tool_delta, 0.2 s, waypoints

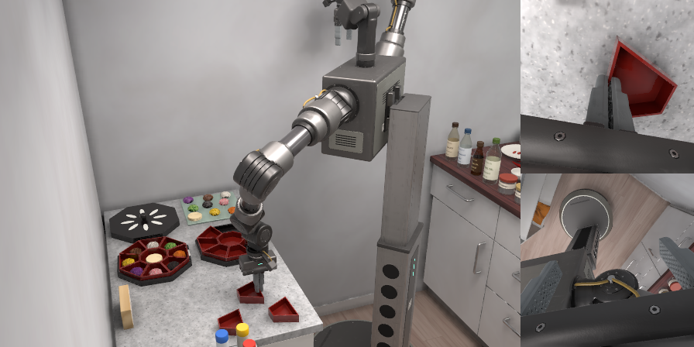R 312 398 2087, 0 100 0, 48 0 88, 110. L -40 1046 1391, 0 100 0, -95 0 -30, 2. Base. Camera 1936, -1 42 91, 100 3 0

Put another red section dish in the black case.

R500500500 L500500484500500500498 B500500500
